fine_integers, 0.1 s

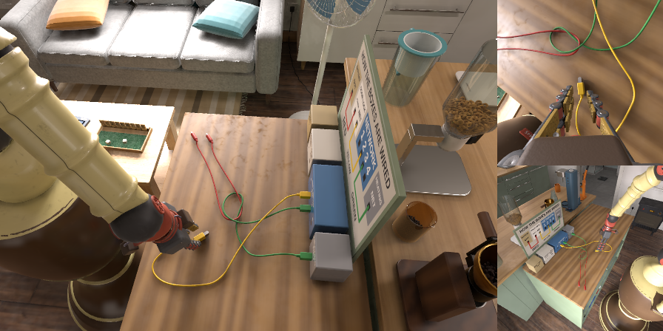R 459 -93 45, 11 29 -95, 57 -80 -17, 28. Base. Camera 635 -382 768, -6 58 -81, 100 9 -1
45867,-9338,4502,-27545,-8485,-2828,2800,0,0,0

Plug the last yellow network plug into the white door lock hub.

45612,-9203,4171,-27995,-7172,-2994,3087,-11,3,2
